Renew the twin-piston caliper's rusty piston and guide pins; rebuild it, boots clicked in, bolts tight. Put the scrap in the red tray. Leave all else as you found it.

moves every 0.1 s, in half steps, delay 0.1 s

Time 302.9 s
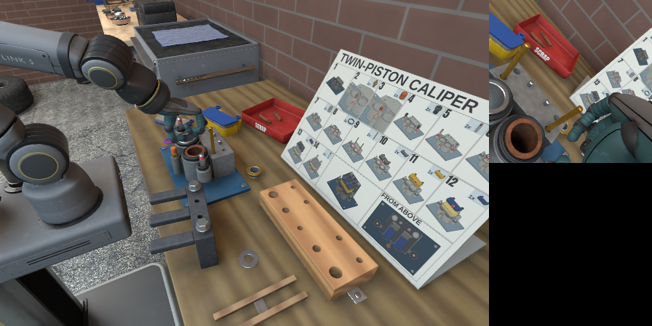C538 R468581376501600501583499556009t514524590i515555592m506537562e370522352

R483544516501460498500
R489556512500470500500t500502500i500499500
R495560509
R500556504
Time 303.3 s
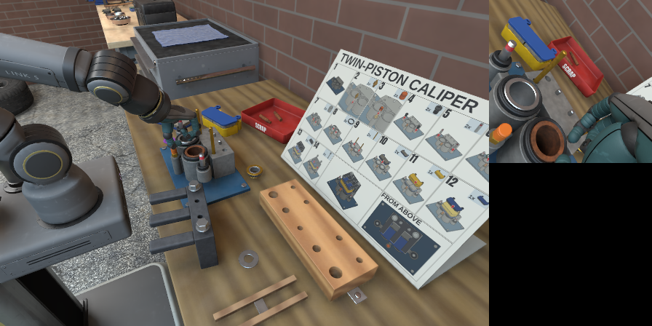C538 R465587378501600501569498572007t514525590i515554592m506537562e373523348

R501538503
hold
hold
hold
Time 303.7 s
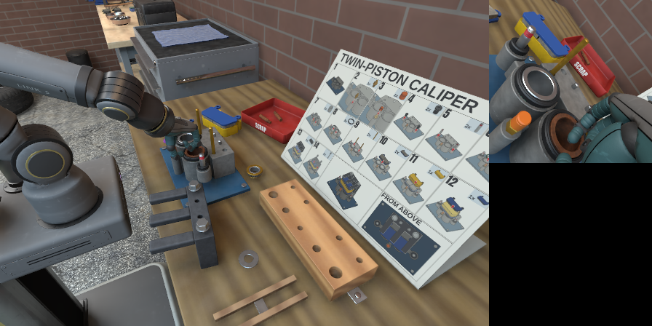C538 R465593379501600501568498574006t514526590i515553592m506537562e375522348

hold
R502506501
R502512501
R503514504
R504512505
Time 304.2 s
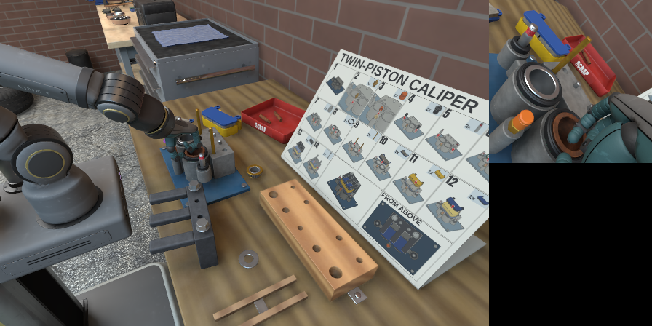C538 R465594379501600501568498574006t514526590i515553592m506537562e375522348

R506510505
R506510505
R505512503
R505514503
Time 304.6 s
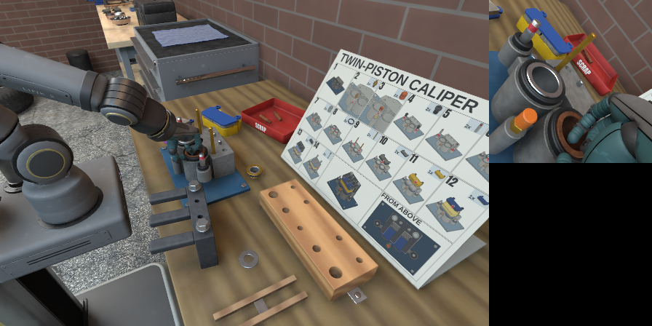C538 R465596379501600501568498574007t514526590i515553592m506537562e377522348

R504512502
hold
Rt501501501
hold
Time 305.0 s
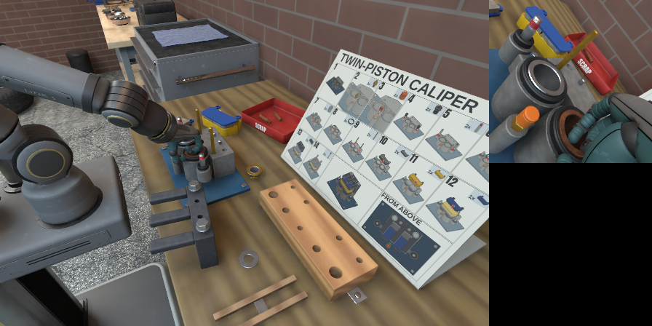C538 R465597379501600501568498573007t515525589i515553592m506537562e377522348

hold
Rt500499501i501495500
hold
Ri501495500
Ri500495500
Ri500495500
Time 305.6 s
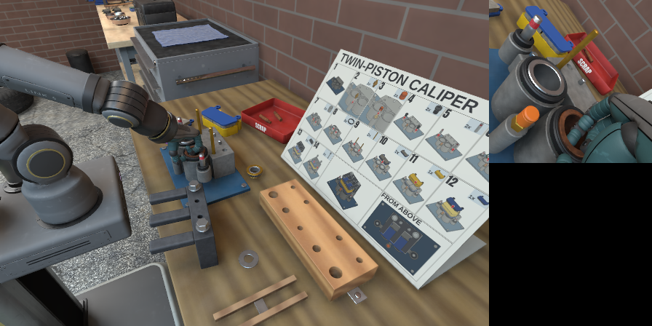C538 R465597379501600501568498574005t514525589i516548592m506537562e377522348

Ri500495499
Rt501503500i501497498
Rt502513495i503488491m500500498
Rt503523488i505480482m500500497
Rt504529480i507475473
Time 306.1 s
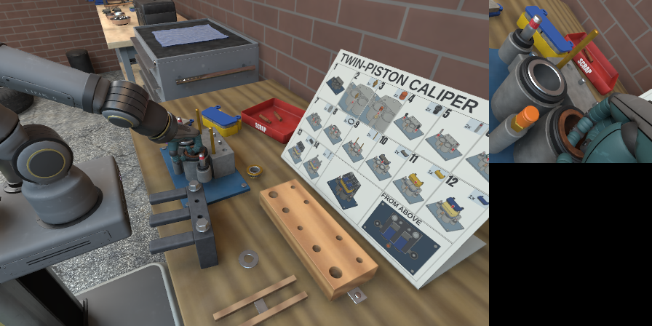C538 R465597379501600501568498574002t515526589i516545592m506537561e377522348

Rm500500497
Rt505529479i508474472m500500497
hold
Rm500500497
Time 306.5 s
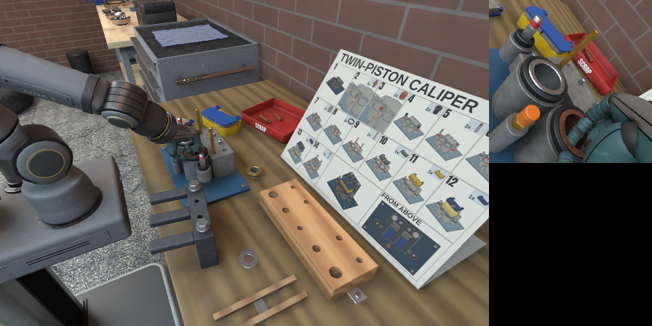C538 R465597379502600501568498574001t515528589i516546592m506537557e377522348

hold
Ri508473471m500500498
R504506505499500502500m500500498
Re504492522
Rm500501498e506488537
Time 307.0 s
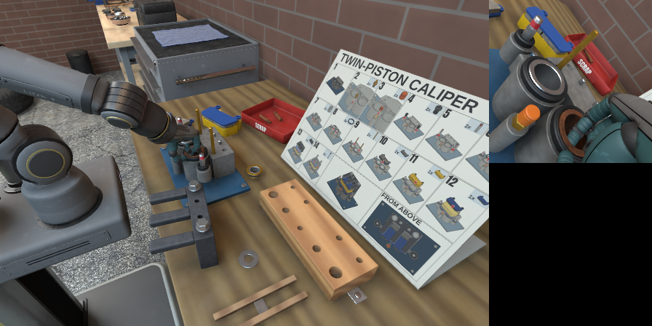C538 R465597379502600502567498574001t515528589i516546592m506537554e377522348

Re504486548
R504506505501500498500
R503504504505500496500e497496519
R503504504511500492500
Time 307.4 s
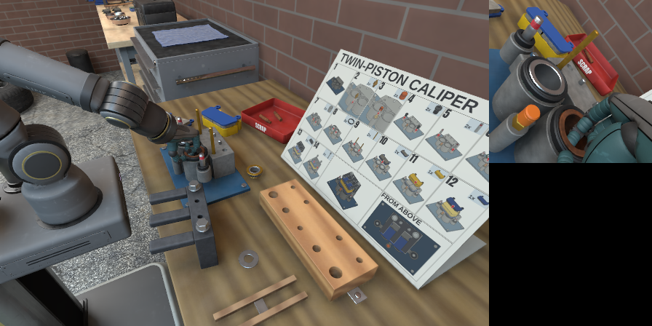C538 R465597379503600502567497574001t515528589i516546592m506538553e377520353

R503504504513500489500
R503504504516502486500
R503502504516502486500
R500502500516502486500t505527480
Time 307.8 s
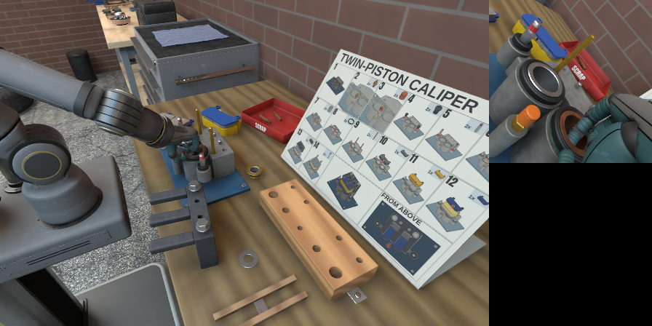C538 R465596379509599510567486573000t515530588i516546592m506538553e375522351

R502502501516500486500
R502502501513500489500
Rt505526482i508473470
hold
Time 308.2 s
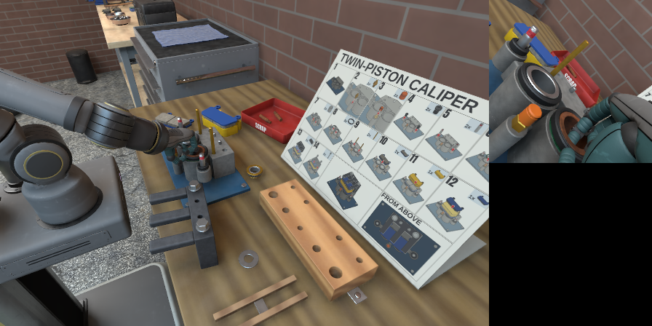C538 R465596379516597517565477572000t515530588i516546593m506538553e373524346

Rt504525482
hold
Rt504525483
Ri508472469
Rt502514493i504482487
R504500502t500500499i500499500
R502498501t500499500i500501500
R501498498t500498500i500502500
R501496498t500498500i500502499
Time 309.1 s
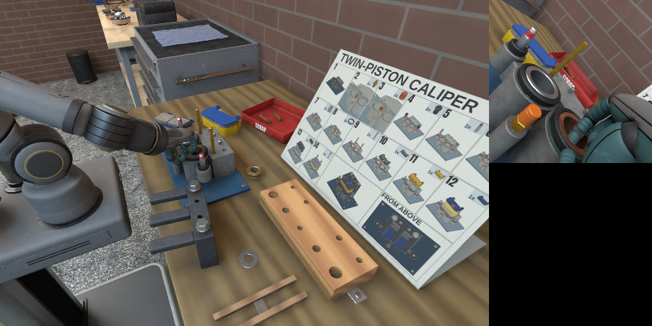C538 R465596379516597518565476572001t515529588i515548594m506538553e372524346

R501496498t500497500i500502499
R500484500496500503500t499492501i499509498m500499504
R502468501491500509500t499492502i499509498m500500505
R508452506484502514500t499496502i499506499m500500505
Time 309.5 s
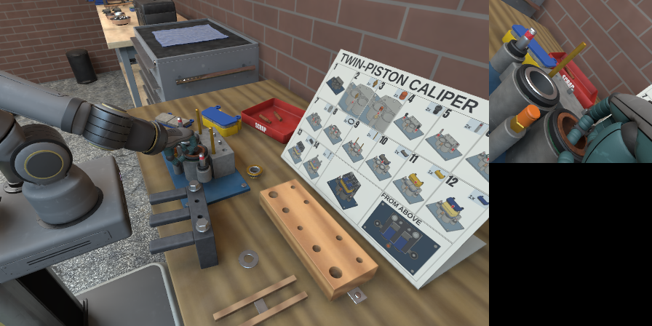C538 R465595379516597517566477572009t514524588i515553592m506537554e371524347

R516440517477504522500t500501502i500501500m499500505
R520438526476506524500m499500504
R523444530477506522500m500499504
R520460526482506518500
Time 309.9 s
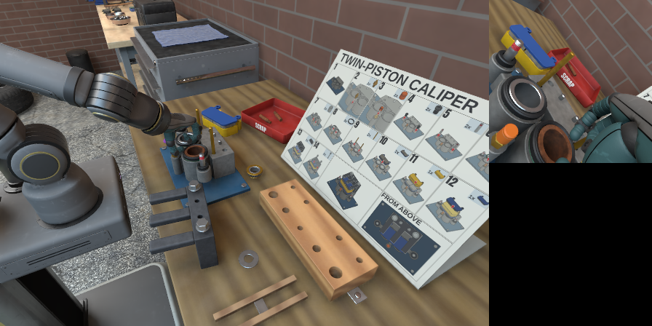C538 R467586381506600506569491572012t514522590i515556592m505537560e374521355

R514476516
Rm500500501
R503496504499500502500
hold
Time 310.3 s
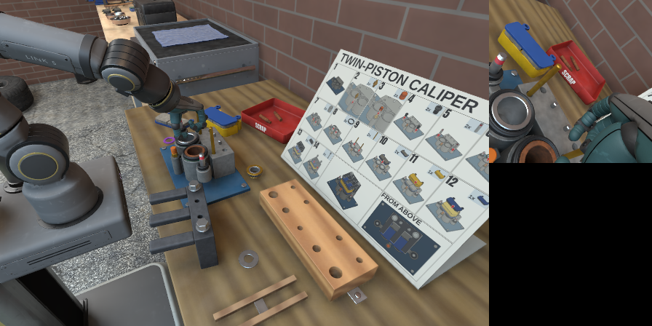C538 R468583384500600500570500571011t514523591i515556592m505536562e376520358

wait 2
R503500499t500499501i500501502
Rt501494507i499507509m499501510
Rt500482513i501520513m499509527
Rt501473512i502526511m499533540
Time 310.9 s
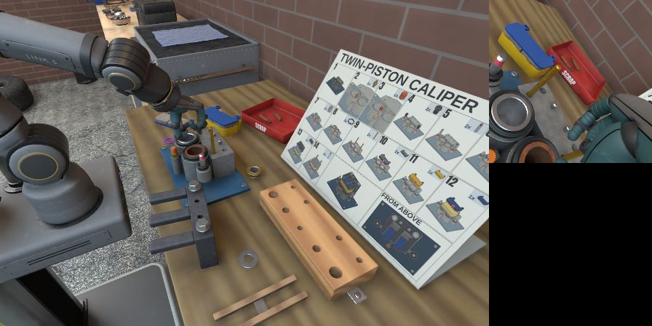C538 R468583384500600500570500571020t515517597i514564600m505537572e376520358

Rt499473507i505524504m500551533
Rt498481501i505514500m501541518
Ri504507499m501528503
hold
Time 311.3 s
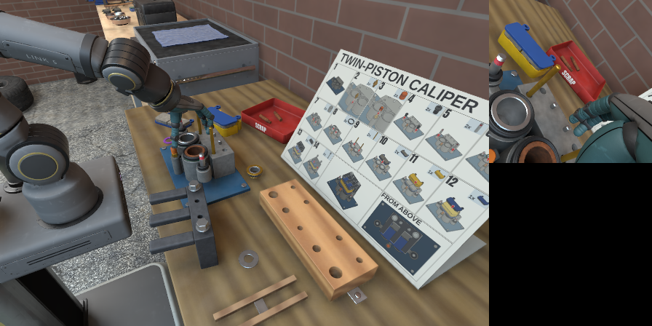C538 R468583384500600500570500571080t513491604i519589604m505584606e376520358

hold
R502516501t500504501i500495501m500496500
R502532501
R500546500t500505501i500495501
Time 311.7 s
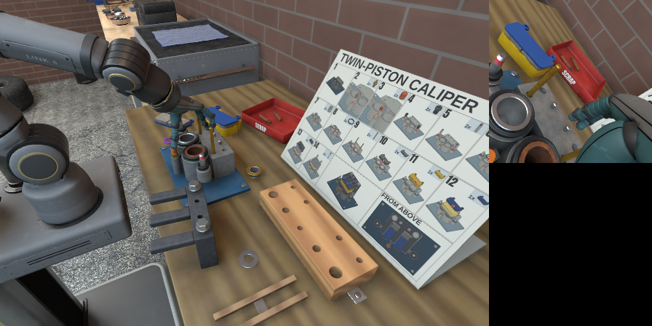C538 R468584384500600500570500571080t513492604i520584606m505585605e376520358

R501548498t500506500i500499499m500495500
R501544498i500501499
R503538499i500502499
R502526501i501503498
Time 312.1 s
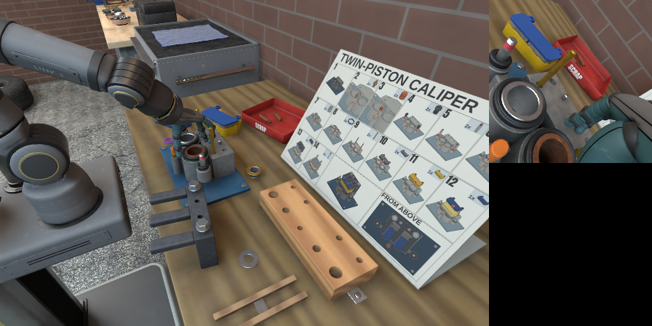C538 R468591383500600500570500571069t513498604i519579607m505581605e378519358

R502516501i501503498
Ri501506498
Ri500502498
Ri500503497
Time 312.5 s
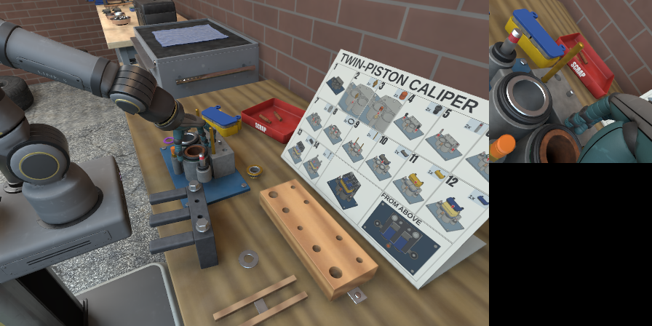C538 R468593384500600500570500571069t513499604i520581607m505581605e379519358

Ri500501496
Rt500505500i500503498m500497500
Rt500507500i500496500m500495500
Ri500490501
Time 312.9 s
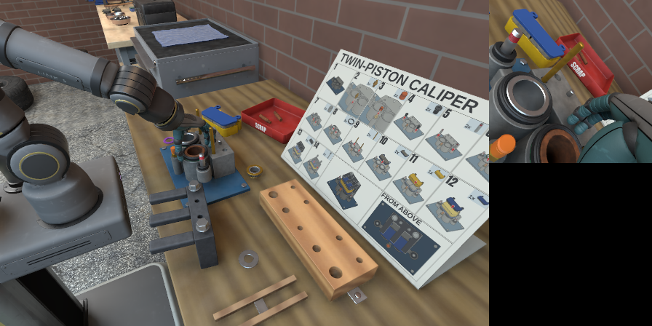C538 R468593384501600500570499571066t513502604i520582604m505580605e379519358

Rt500506500i500490501m500495500
Rt500501501i500492501m500494501
Rt500501500i500493500
Ri500499500m500495500
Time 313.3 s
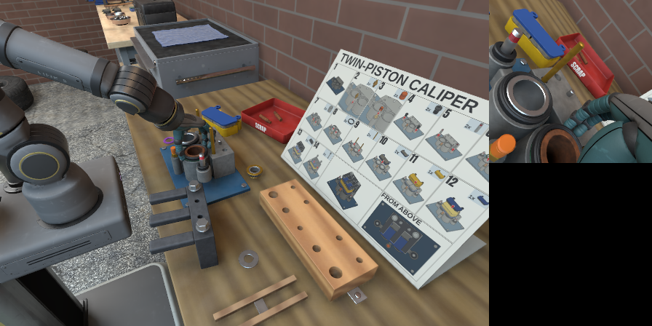C538 R468593384501600500570499571058t513503605i520572605m505576605e379519358

Rt499500500m500495500
Rt500501500m500495500
Rm500495500
Rm500495500
Rm500495500
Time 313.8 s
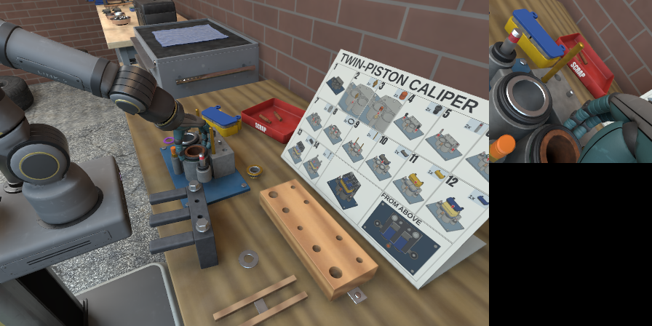C538 R468593384501600500570499571057t513502604i520573605m505572605e379519358

Rt500506500i500497500m500498500
Rt500515500i500493500m500495500
Rt501522499i499489500m500491499
Rt501523498m500490498
R500500500i499488499m500489498
R500496500
R500490500i499487499
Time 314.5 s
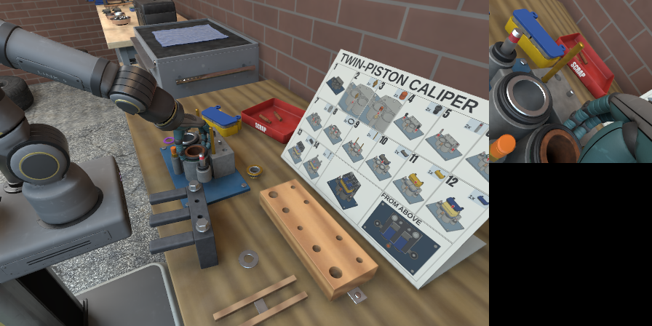C538 R468593384500600500570500571053t513505605i520571605m505571605e379519358

R503482499i499488499
R503476499
R503472499
R500472500
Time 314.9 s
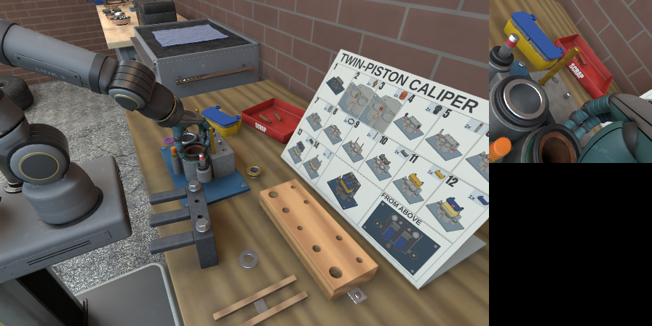C538 R468590384500600500570500571053t512505605i520571605m505571605e378519358

R500478500
hold
hold
hold
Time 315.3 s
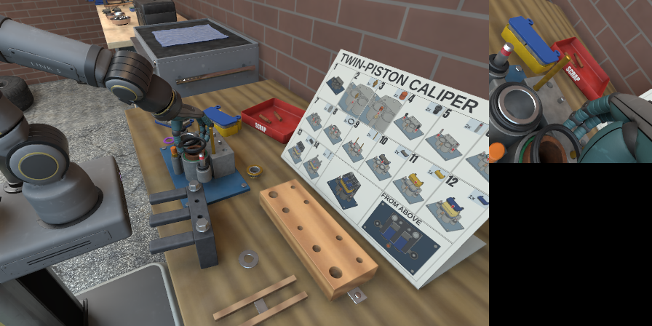C538 R468587383500600500570500571053t512505605i520571605m505571605e377519358

hold
R496498507500510500500
R490498515500522500500
R482498525500536500500
R480496530500546500500
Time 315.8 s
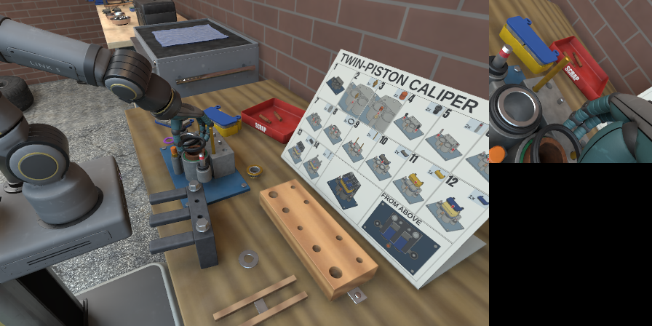C538 R467587385500600500574500567053t512505605i520571605m505571605e374520358

R478498534500552500500
R480498537500554500500
R481502540500554500500
R485502542500554500500
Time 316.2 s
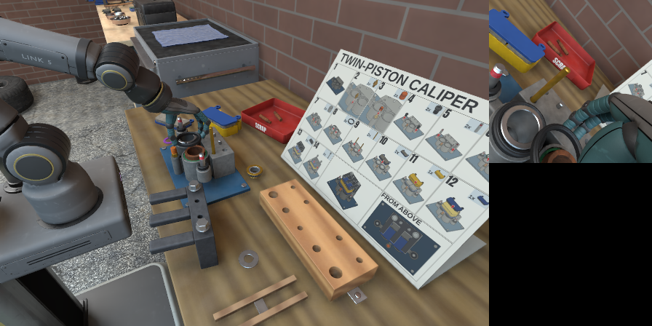C538 R464586390500600500589500546053t512505605i520571605m505571605e367522362

R488506544502554501500
R492508541502552501500
R496514534502542501500
R497518523500530500500
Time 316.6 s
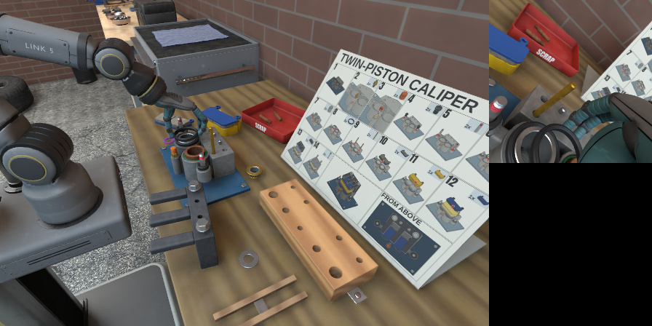C538 R462587396500600500598500520053t512505605i520571605m505571605e363523370

R500522513
R500522504
R501516503t503522498
hold
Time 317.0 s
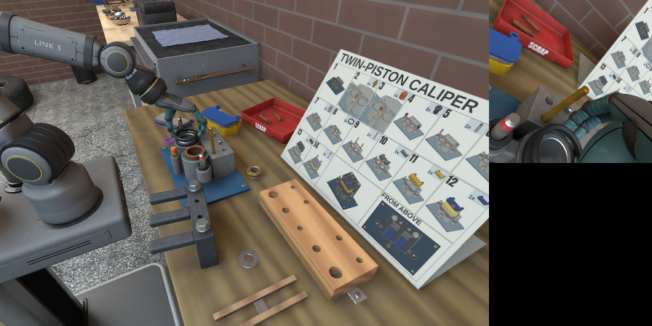C538 R462590398500600500599500510053t512505605i520571605m505571605e363523373

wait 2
Rt501517499i499491500m500492499
Rt500506500i500497500m500497500
Rt500499500i500501500m500501500
Rt500499500i500501500m500501500
Rt500498500i500502500m500502500
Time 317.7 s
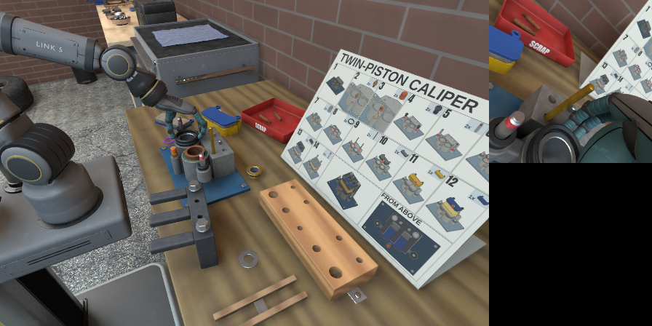C538 R461591398500600500599500510058t514502605i520573605m505573605e363523373

Rt500498500i500502500m500502500
Rt500495500i500506500m500506500
Rt499496500
R503500499t499499500
hold
R503498499
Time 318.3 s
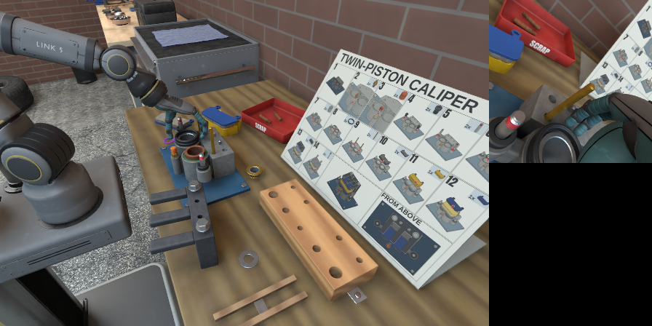C538 R461591398500600500599500510066t513500605i520579605m505578605e363523373

R503490499
R501478498
R501470498
R500468500
R502474501
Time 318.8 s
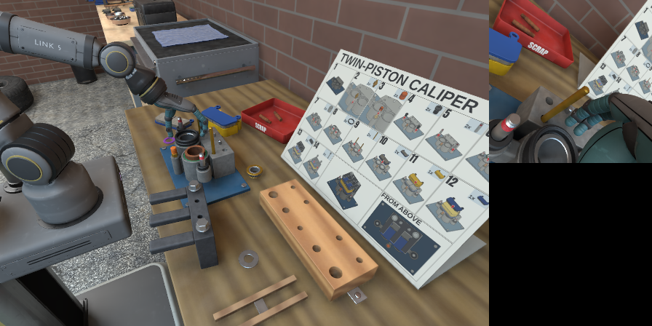C538 R461588398500600500600500510066t513500605i520579605m505578605e362523372

hold
hold
hold
hold
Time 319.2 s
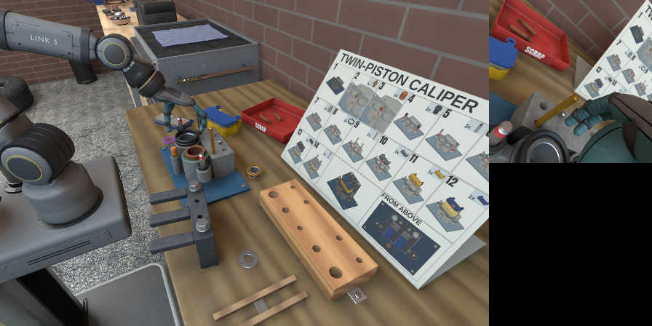C538 R461586398500600500599500510066t513500605i520579605m505578605e362523372

hold
Re502498492
Re509496475
Re516494456
Re521492443
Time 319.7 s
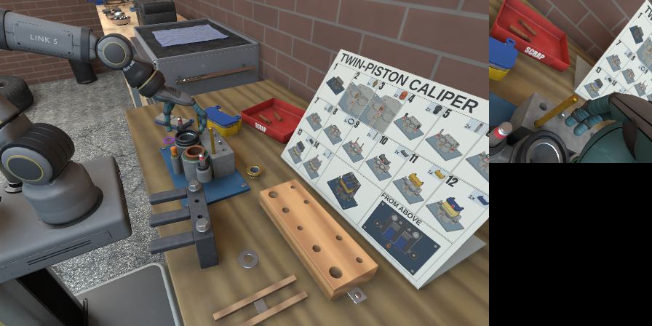C538 R461586398500600500599500510066t513500605i520579605m505578605e363523370

R503500499e525494439
Re526496437
Re529498436
Re531500437
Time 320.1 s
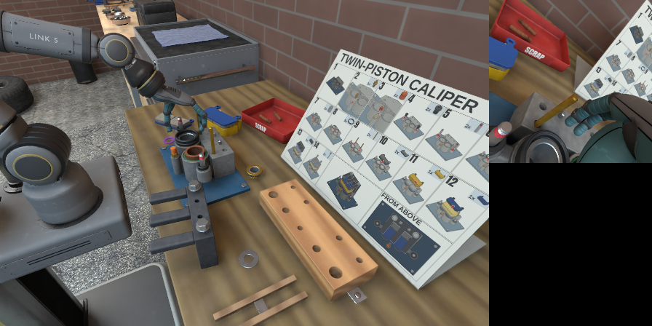C538 R461586398500600500599500510066t513500605i520579605m505578605e367522360

Re534502436
Re535504437
Re538506436
Rt500501500i500499500m500499500e542510436
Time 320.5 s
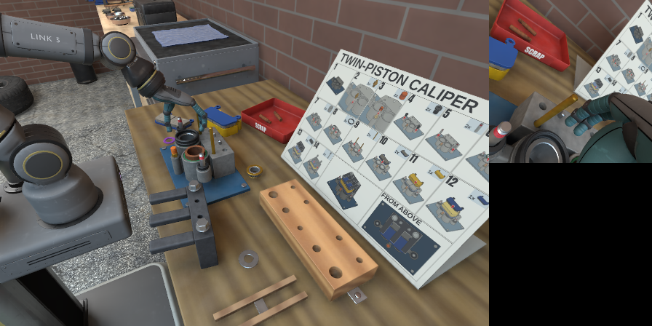C538 R461586398500600500599500510066t513500605i520579605m505578605e372522351

R505500496500494500500t500507500i500493500m500493500e535512442
R508500489500484500500t500512500i500488500m500488500e525516448
R512500481500470500500t500512500i500488500m500488500
R514498473501458498500t500511500i500488500m500488500
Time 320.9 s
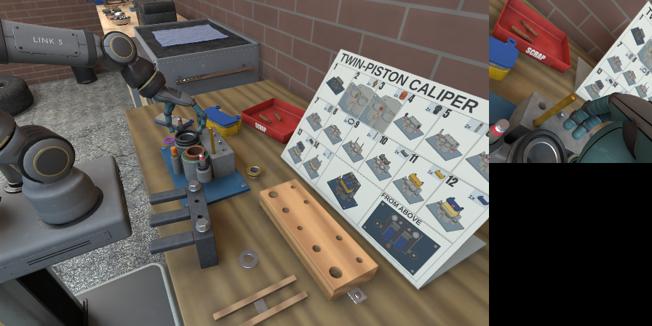C538 R462586397500600500599500516047t513509605i520569605m505569605e376525342

R516498470503452495500t500510500i500488500m500488500
R519498467506452489500t500510500i500490500m500490500
R520500470511454483500t500508500i500494500m500495500
R521502473514456478500t500503500i500497500m500497500e504560419
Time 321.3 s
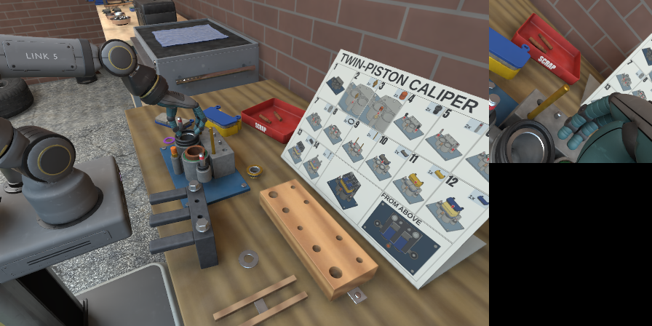C538 R465585393504600503592495540024t513520605i520557605m505557605e377530333

R520504474517458473500i499498500m500499500e503572413
R519506476520462470500t501511497i499493498m500493498e503584413
R520506479521464468500t500501500i500499500m501500500
R519508481524466467500t499501500i500501500m500501500
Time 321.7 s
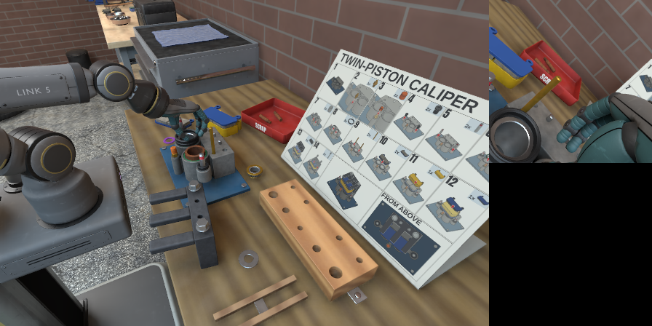C538 R468586389517598514579478557013t514526604i520552604m505553604e377541320

R518506482521470468500m500503501
R517506484519474472500
R513504489515482481500t500499500
hold
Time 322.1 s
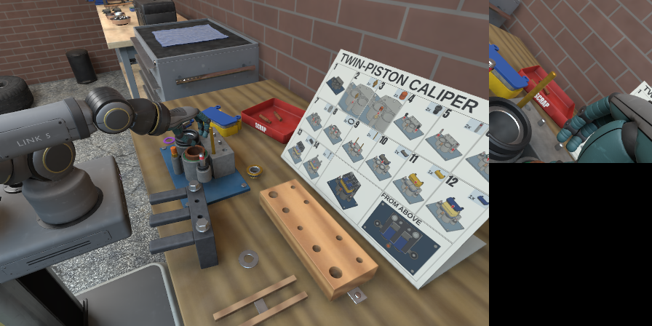C538 R471586387528592528566460564020t512523604i520555605m505556605e378556310

R505502498
R502502501501498498500
hold
R502500501
